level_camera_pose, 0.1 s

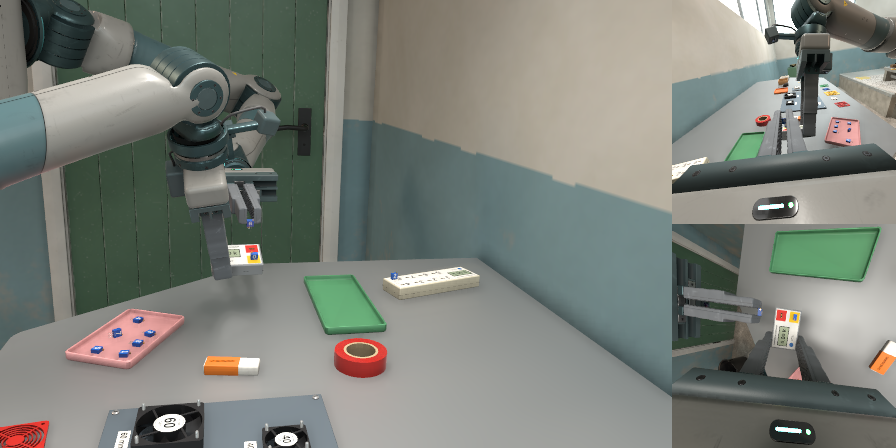R -151 250 755, 4 90 43, 25 41 -88, 44. L -118 198 804, 28 11 -95, -96 -1 -28, 9. Camera 332, 1 25 97, 100 -4 0
R462562439504590543525541412044 L470550451528511405404499472009

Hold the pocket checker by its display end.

R462562439504589545526542413034 L472551446528511405404499471000
